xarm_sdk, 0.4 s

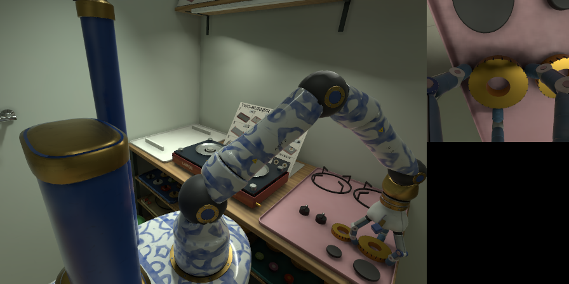R 464 -315 22, 0 -1 -100, 62 79 -1, 82, tips 0 -49 147, 43 25 147, -43 25 147. Base. Camera -220 -291 527, 67 64 -38, 70 -71 4
arm.set_servo_cartesian([463.7, -315.5, 21.6, -179.3, 0.4, 142.0])
arm.set_gripper_position(491)
arm.move_thumb(0.0, -48.8, 147.0)
arm.move_index(42.6, 24.6, 147.0)
arm.move_middle(-42.6, 24.6, 146.9)
base.move(0.0, 0.0, 0.0)

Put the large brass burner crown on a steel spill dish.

arm.set_servo_cartesian([463.8, -315.5, 21.4, -179.2, 0.4, 142.0])
arm.set_gripper_position(356)
arm.move_thumb(0.0, -33.6, 144.4)
arm.move_index(23.6, 13.6, 142.6)
arm.move_middle(-23.5, 13.5, 143.3)
